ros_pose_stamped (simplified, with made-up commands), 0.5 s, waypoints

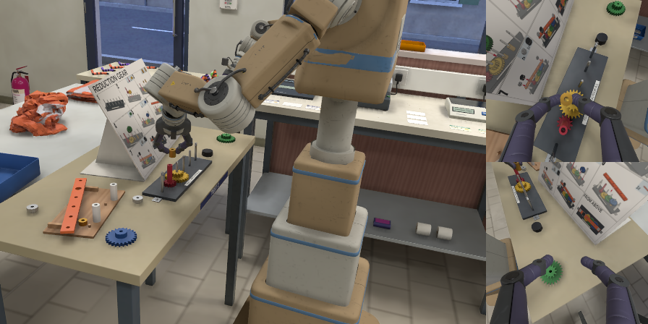R 462 -242 135, 26 58 -77, 91 -41 0, 44, tips 0 -30 146, 0 30 147. L 425 167 98, 27 -49 -83, -88 -48 0, 12, tips 0 14 146, 0 -15 146. Base. Camera -153 1259 594, 29 -87 -39, -94 -34 7
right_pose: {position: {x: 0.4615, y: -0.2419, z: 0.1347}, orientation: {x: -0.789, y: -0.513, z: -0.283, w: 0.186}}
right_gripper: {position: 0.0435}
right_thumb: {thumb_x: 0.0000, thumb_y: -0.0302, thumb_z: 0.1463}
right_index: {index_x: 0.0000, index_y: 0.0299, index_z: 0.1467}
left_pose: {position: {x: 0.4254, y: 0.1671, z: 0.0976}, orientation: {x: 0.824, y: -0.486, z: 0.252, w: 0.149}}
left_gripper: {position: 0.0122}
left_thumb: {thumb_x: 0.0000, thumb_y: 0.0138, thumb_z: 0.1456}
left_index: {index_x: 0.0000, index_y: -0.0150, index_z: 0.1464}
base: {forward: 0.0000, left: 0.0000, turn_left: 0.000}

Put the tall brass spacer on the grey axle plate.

right_pose: {position: {x: 0.4616, y: -0.2417, z: 0.1347}, orientation: {x: -0.789, y: -0.513, z: -0.283, w: 0.185}}
right_gripper: {position: 0.0434}
right_thumb: {thumb_x: 0.0000, thumb_y: -0.0305, thumb_z: 0.1464}
right_index: {index_x: 0.0000, index_y: 0.0296, index_z: 0.1472}
left_pose: {position: {x: 0.4254, y: 0.1675, z: 0.0976}, orientation: {x: 0.824, y: -0.486, z: 0.252, w: 0.149}}
left_gripper: {position: 0.0000}
left_thumb: {thumb_x: 0.0000, thumb_y: -0.0069, thumb_z: 0.1357}
left_index: {index_x: 0.0000, index_y: 0.0156, index_z: 0.1295}
base: {forward: -0.0109, left: -0.0841, turn_left: 0.070}
